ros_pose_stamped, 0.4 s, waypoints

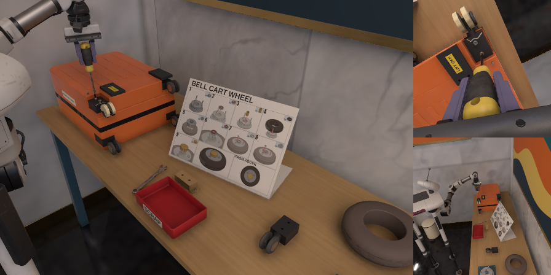R 762 124 345, -1 0 -100, -72 69 0, 33. Base. Camera -142 -635 745, 79 28 -55, 33 -94 0
pose: {position: {x: 0.7625, y: 0.1238, z: 0.3451}, orientation: {x: 0.393, y: -0.920, z: 0.000, w: 0.003}}
gripper: {position: 0.0326}
base: {forward: 0.0000, left: 0.0000, turn_left: 0.000}

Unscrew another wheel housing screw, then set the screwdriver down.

pose: {position: {x: 0.7619, y: 0.1242, z: 0.3353}, orientation: {x: 0.514, y: -0.858, z: -0.001, w: 0.002}}
gripper: {position: 0.0004}
